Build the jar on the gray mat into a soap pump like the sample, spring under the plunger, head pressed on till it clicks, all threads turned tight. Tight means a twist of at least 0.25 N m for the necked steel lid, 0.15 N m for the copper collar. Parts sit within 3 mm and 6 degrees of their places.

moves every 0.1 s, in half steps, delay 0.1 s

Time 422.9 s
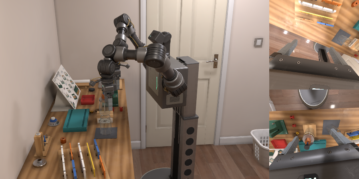C522 R468685735500600500525500403110e479583792 L464669618500600500474500597110e527598615

hold
R500496500 L500496500
R500484500e500484500 L500484500e500484500
R500470500e500468500 L500468500e500468500
R500456500e500456500 L500456502e500456500
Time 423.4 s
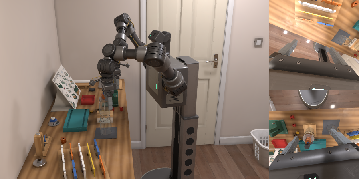C522 R468682735500600500525500403110e480582792 L464666618500600500474500597110e527597615

R502446502e504454503 L502446502e501452504
R502446500e505452505 L500446500e501452506
R500454500e502456502 L500454500e500456502
R500458500e500458500 L500460500e500458500
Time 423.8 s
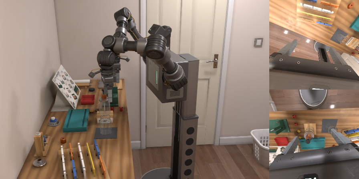C522 R468672735500600500526500403110e480573793 L464656618500600500474500597110e527587616

R500460500e498458500 L500460500e500458498
R500458500e498458500 L500458500e500458500
R500458502e500458500 L500456500e500458500
R500458502e500458500 L500458502e500458500
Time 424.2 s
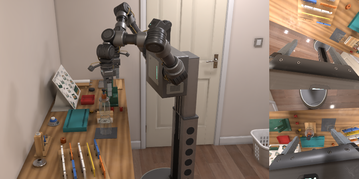C522 R468663735500600500526500403110e480564793 L464647618500600500474500597110e527578616

R500458502e500458500 L500458502e500458498
R500466500e496460497 L500466500e499462494
R500478500e493470495 L500478498e501472492
hold
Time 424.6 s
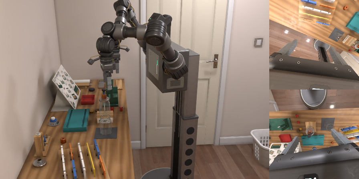C522 R468655735500600500525500403110e480555793 L464639618500600500474500597110e527570615

L500500500
hold
hold
hold
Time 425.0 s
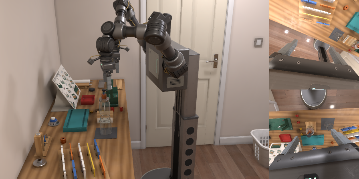C522 R468655735500600500526500403110e479553792 L464639618500600500474500597110e527569615

hold
B500500505
B500500514
B500500526
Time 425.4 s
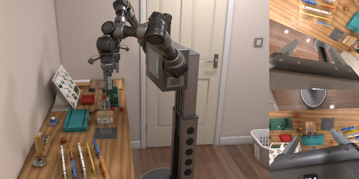C522 R468655734500600500526500404110e479553792 L465639617500600500474500596110e527568615

R501500496 L504500498 B500500537
L505500495 B500500546
B500500554
B500500562
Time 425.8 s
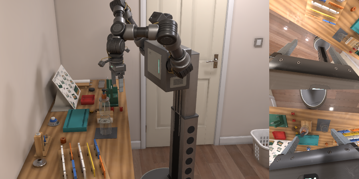C522 R469655723500600500538500407110e474554783 L481639606500600500462500593110e540568611

L502498500 B500500568
B500500573
B500500577
L504500499 B500500578
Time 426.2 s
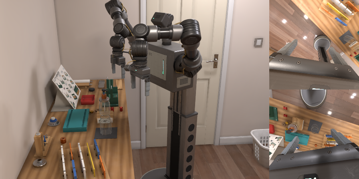C522 R475655703500600500556500417110e468554763 L511639592500600500444500583110e568568609

B500500578
B500500578
B500500575
B500500570
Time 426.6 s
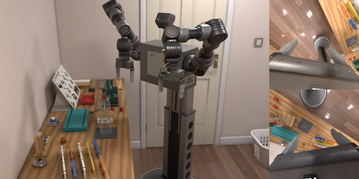C522 R487655683500600500574500433110e465554740 L548639583500600500426500567110e599568614

L498498502 B500500564
B500500557
B500500549
B500500539
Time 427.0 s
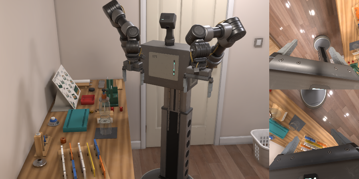C522 R500655668500600500586500449110e468553717 L581639583500600500414500551110e627568625

L496500501 B500500530
B500500519
hold
R496500502 L494498501 B506500501
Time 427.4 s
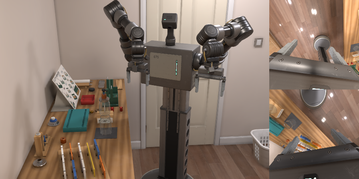C522 R505655664500600500589500455110e470553711 L591639585500600500411500545110e634568629

B516500499
B529500500
B540500500
B550500500
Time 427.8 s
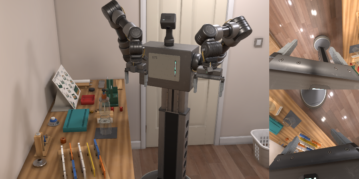C522 R501655659500600499589500455110e467553706 L586638579500600499411500545110e631568624

B557500501
B562500501
B564500501
B564500500
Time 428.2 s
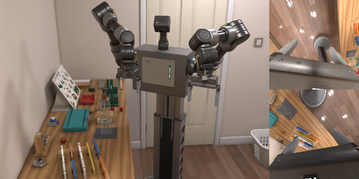C522 R490655634500600500589500455110e456553684 L575639554500600500411500545110e620568602

B560500500
B555500500
B548500501
B537500501
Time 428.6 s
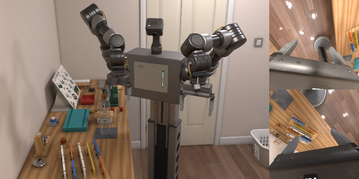C522 R478655611500600500589500455110e444553660 L563639531500600500411500545110e608568578

B527500500
B514500500
B504500498
B499500493
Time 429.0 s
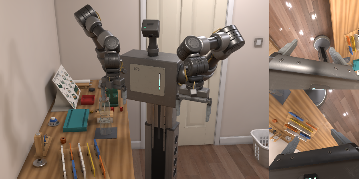C522 R473655601500600501589500455110e438553649 L559639522500600501411500545110e603568567

B499500486
B500500479
B500500471
R494502497 L493502495 B500500464
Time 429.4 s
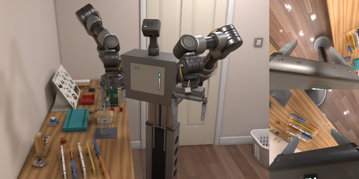C522 R471655606500600500587500451110e438553653 L552638522500600500413500549110e599568565

L494500501 B500500458
B500500452
B500500446
B500500441
